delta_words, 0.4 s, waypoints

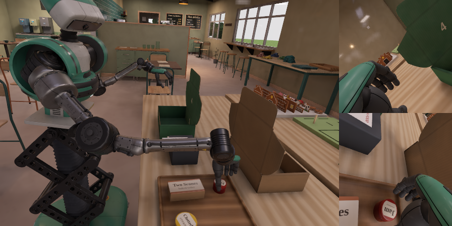R 200 461 532, 13 99 -5, 40 0 92, 67, tips 15 6 125, 21 87 125, 4 89 125, -13 87 121, -27 86 110. L -3 340 1273, 45 89 -12, -86 46 23, 40, tips 15 -19 124, 21 -74 125, 4 -74 125, -13 -75 121, -28 -77 109. Base. Camera 1315, 2 39 92, 100 -5 0

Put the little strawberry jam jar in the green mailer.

R down 17 tipaway 0 close 5t500501500i500499500m500498500r500500500l499504499 L right 0 close 1t500500500i500500500m500500500 B500500500
